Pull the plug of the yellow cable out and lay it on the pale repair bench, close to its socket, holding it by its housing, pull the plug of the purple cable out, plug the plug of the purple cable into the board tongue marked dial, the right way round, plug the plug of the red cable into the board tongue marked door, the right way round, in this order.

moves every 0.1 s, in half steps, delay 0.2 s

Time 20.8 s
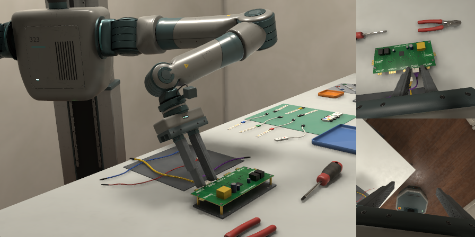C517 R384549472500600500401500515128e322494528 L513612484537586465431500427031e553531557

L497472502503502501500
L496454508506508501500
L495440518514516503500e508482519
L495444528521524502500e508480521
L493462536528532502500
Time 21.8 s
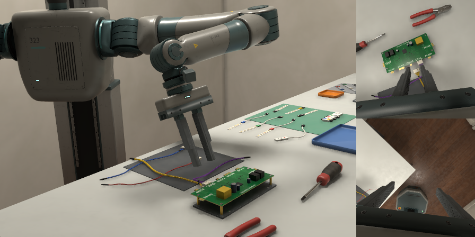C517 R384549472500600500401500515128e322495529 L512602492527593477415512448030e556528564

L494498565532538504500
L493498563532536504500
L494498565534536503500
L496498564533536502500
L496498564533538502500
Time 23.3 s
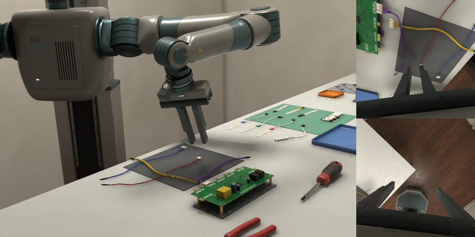C517 R384549472500600500401500515128e322495528 L510602530523594527408512536025e558530568

L501524540526528502500
L501532529523524501500
L500530517516518501500
hold
hold
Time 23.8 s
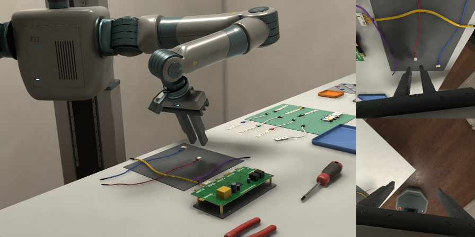C517 R384549472500600500401500515128e322494528 L511606537529588539417502556025e556530564

hold
L498498504500500500500
hold
L498500501
L498510501
L498522501
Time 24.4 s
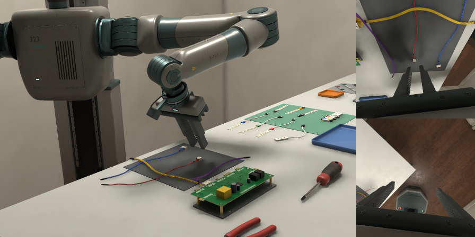C517 R384549472500600500401500515128e322494528 L511608538529587540419500559025e556530562

L498534501
L497538499500502500500
L497536499
L498530501
L498518501500500500500
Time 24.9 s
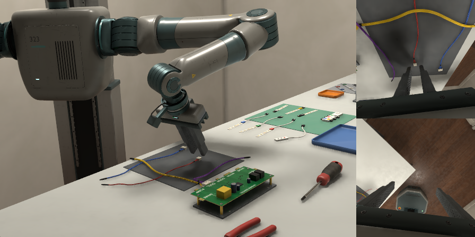C517 R384549472500600500401500515128e322494528 L511614538530587540419500559025e555531561

hold
hold
hold
L498498504500500500476
hold
hold
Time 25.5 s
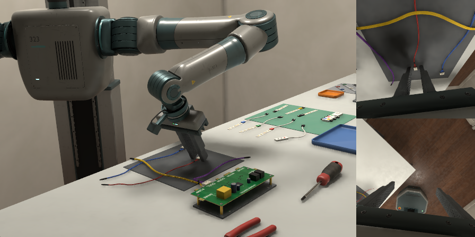C517 R384549472500600500401500515128e322494528 L510617538530586541420500559025e554532560

hold
hold
L498498501
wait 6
L498482501
L499466498e498488501
L500450490500506500500e500480500
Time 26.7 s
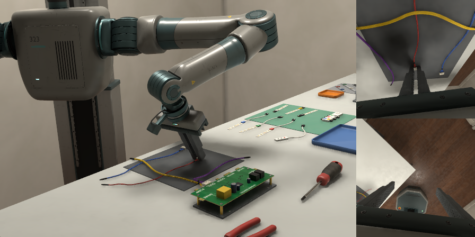C517 R384549472500600500401500515128e322494528 L510617538530586541420500559010e554532559

L503448483500514500500
L504460478500526500500
L506478474499538498500
L507492468499546498500
L507498464499550498500
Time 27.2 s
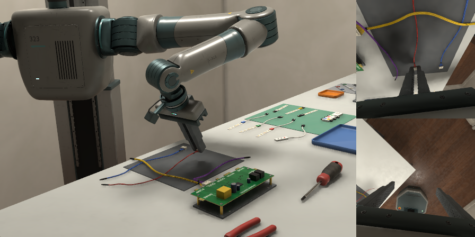C517 R384548472500600500401500515128e322494528 L511610535532587539423499564010e554529560

L507500461502550499500
L506500459500550500500
L506500457500550500500e485488479
L506502457499550498500
L506500457499552498500
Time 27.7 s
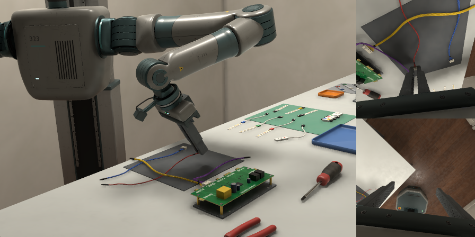C517 R384549472500600500401500515128e322494528 L512609528543586526449500586010e552528555

L504500456500552500500
L502500457500550500500
L502502457500550500500
L504502456498550501500
L504502456498550501500
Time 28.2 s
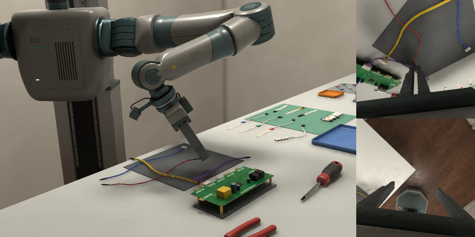C517 R384549472500600500401500515128e322495529 L514610518550586509483499599010e550526553

L504502456498550501500
L502500457499550498500
L499500457499552498500
L499500457499552498500
L499502457500552500500
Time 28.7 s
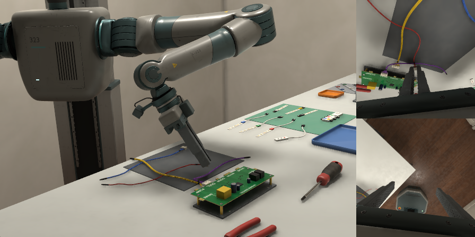C517 R384549472500600500401500515128e322495529 L515611509550586491518500598010e552528555

L500502458500550500500e520524532
L500500461500550500500e521530537
L499500464498548501500
L499500471497542499500
L500498476497534499500
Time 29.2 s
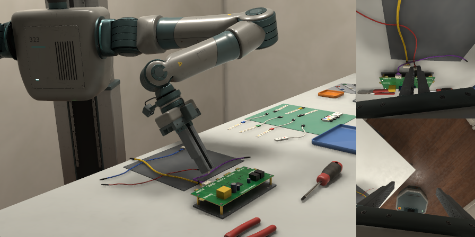C517 R384548472500600500401500515128e322494528 L515611500544586475552499585010e555531560

L504498481
L507498478500510500500
L512498479
L514498481
L511498488
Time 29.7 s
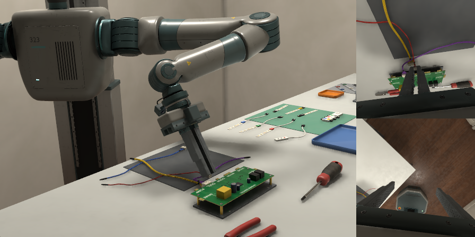C517 R384549472500600500401500515128e322495529 L515612494537586465569499572010e557534566

hold
hold
hold
hold
hold
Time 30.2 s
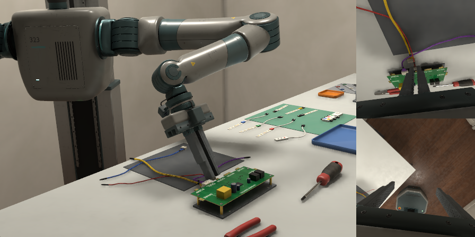C517 R384549472500600500401500515128e322495528 L517612492537586465569499572010e557534566

L501496502500502500500
L504496499
L508494497
L507496495
L507496493
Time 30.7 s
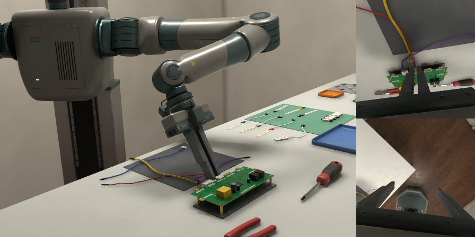C517 R384549472500600500401500515128e322495528 L518612491537586465570499571010e558534567

L509498492
L510498490
L512498489
hold
hold
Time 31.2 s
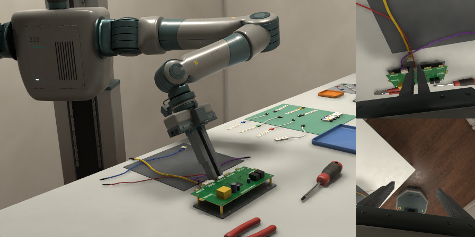C517 R384548472500600500401500515128e322495529 L519611490536587466570499571010e558534567

hold
L502496499
L499496503
L498496504
hold
hold
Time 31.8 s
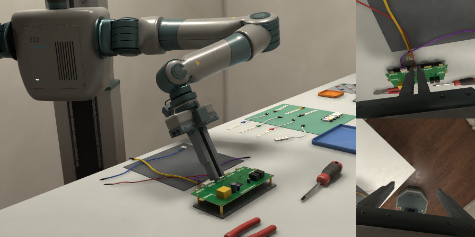C517 R384549472500600500401500515128e322495528 L520611490536587465570499571010e558534567

hold
L496496505
hold
hold
L496498505500500500510
hold
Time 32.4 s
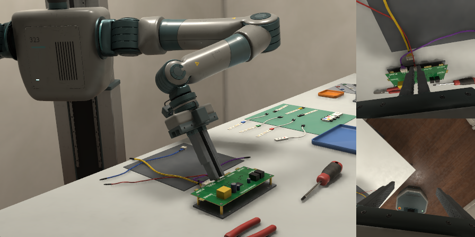C517 R384549472500600500401500515128e322495529 L520611490537586465570499571010e558534567

hold
hold
L498496501
L498484501
L497468502
L496446505
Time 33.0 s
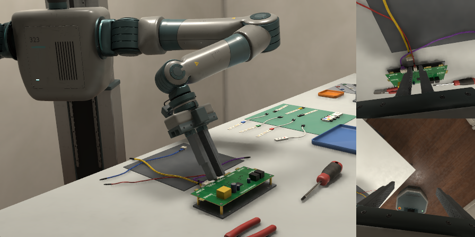C517 R384549472500600500401500515128e322495529 L519612490537586465570499571020e558534567

L491426508500500500520
L483408517
L472400529500500500521
L465404537e498474497
L463416538499500498506e493470490
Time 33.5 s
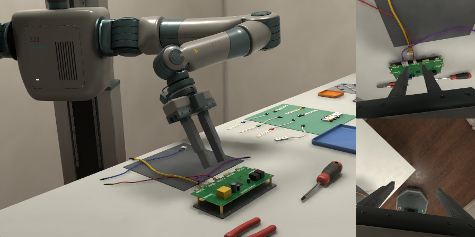C517 R384549472500600500401500515128e322495529 L518601491537586465570500571040e558533569

L470436531
L477456523
L487472514502500499500
hold
hold
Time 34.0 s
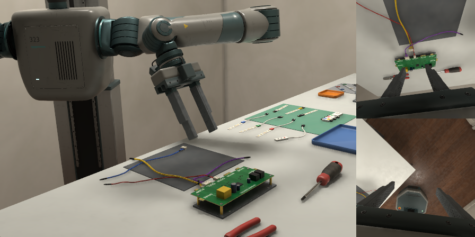C517 R384549472500600500401500515128e322495528 L512585497537586464570500571061e558528568

hold
hold
hold
hold
hold
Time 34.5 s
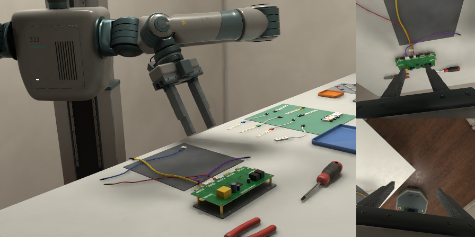C517 R384549472500600500401500515128e322495528 L511584498537586464570499571061e558527568

hold
hold
hold
hold
hold
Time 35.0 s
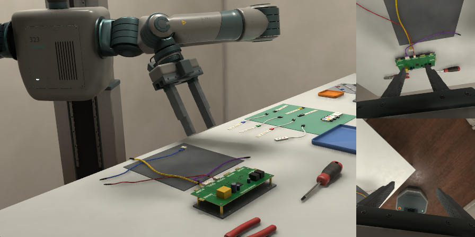C517 R384549472500600500401500515128e322495528 L511584498537586464570499571061e558527568

done
